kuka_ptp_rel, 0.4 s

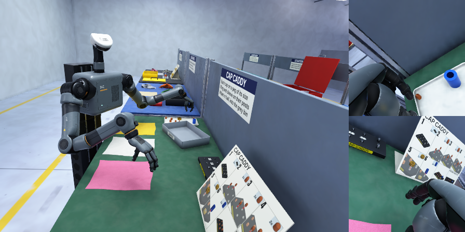R joints 13 27 -7 118 19 -89 21, 568 -274 130, 0 0 -100, 100 0 0, 96, tips 17 -13 122, 29 106 123, 6 107 125, -18 107 121. L joints -2 41 40 89 32 -76 4, 405 718 97, -1 0 -100, -80 -60 1, 9, tips 17 -29 124, 25 -64 125, 6 -44 75, -13 -40 67. Torso joints 667. Base. Camera 1024 -992 665, -38 86 -33, 90 42 6

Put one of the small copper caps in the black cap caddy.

L: PTP_REL {A1 6.67, A2 2.83, A3 -4.38, A4 -13.02, A5 -2.57, A6 6.31, A7 1.09}
L: GRIP(9.0)
